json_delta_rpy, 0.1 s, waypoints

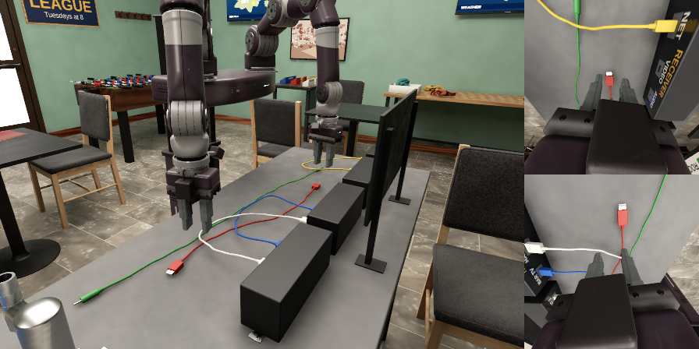R 318 -494 89, 0 1 -100, -96 -27 -1, 34. L 399 28 84, 1 0 -100, 98 -19 1, 34. Base. Camera 729 -922 439, -47 80 -38, 86 51 1

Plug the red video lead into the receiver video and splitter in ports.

{"right": {"position": {"x": -9.1, "y": -36.2, "z": -10.3}, "rotation": {"roll": -0.5, "pitch": 0.5, "yaw": -3.0}}, "left": {"position": {"x": -3.1, "y": -13.0, "z": -8.8}, "rotation": {"roll": 0.1, "pitch": 0.1, "yaw": 3.0}}, "base": {"forward": -0.1, "left": -0.1, "turn_left": 0.0}}
